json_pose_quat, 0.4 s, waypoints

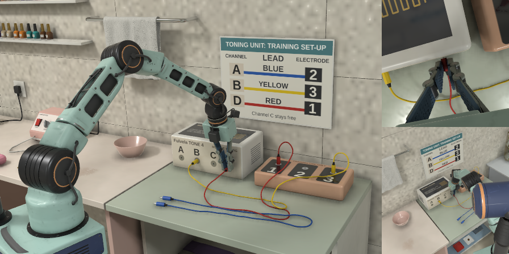R 697 64 63, 26 7 -96, 26 -97 0, 11. Camera -417 -1038 728, 62 72 -31, 74 -67 -6
{"arm": {"position": [0.697, 0.064, 0.063], "rotation": [0.016, -0.983, -0.128, -0.132], "gripper": 0.011}}

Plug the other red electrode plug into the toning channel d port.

{"arm": {"position": [0.709, 0.068, 0.065], "rotation": [0.017, -0.982, -0.129, -0.140], "gripper": 0.000}}
